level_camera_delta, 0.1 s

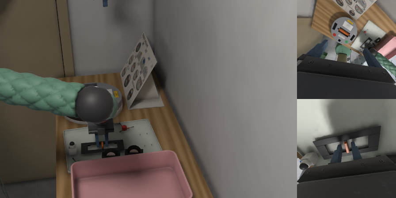R -214 1114 1511, 0 100 0, 99 0 14, 28. L -229 574 1891, 0 100 0, 50 0 -87, 110. Camera 1921, 0 50 86, 100 0 0

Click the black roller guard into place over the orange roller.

R500500500500500500472 L500500500
